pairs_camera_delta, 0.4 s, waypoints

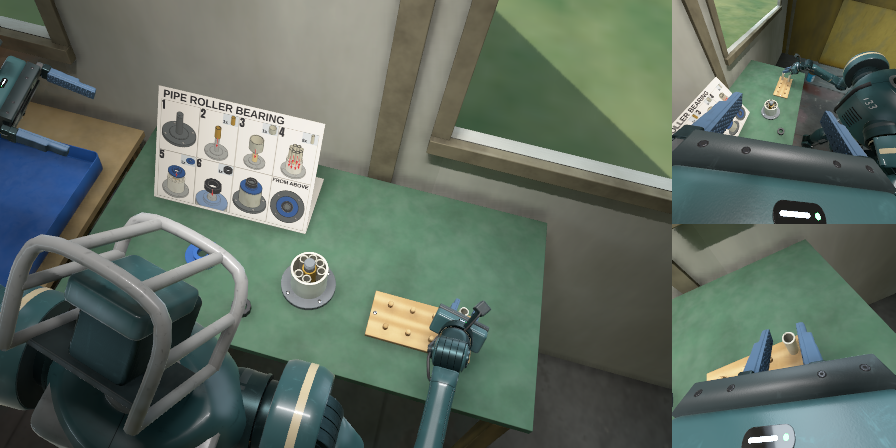R 290 191 1278, 34 -28 90, 88 43 -20, 34. L -422 -169 920, 88 33 33, -14 86 -49, 110. Base. Camera 1262, 7 -55 -83

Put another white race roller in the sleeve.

R: position x=+3 y=+13 z=+27 rotation rx=+0.0 ry=+0.4 rz=+0.4 | L: position x=+0 y=+0 z=+0
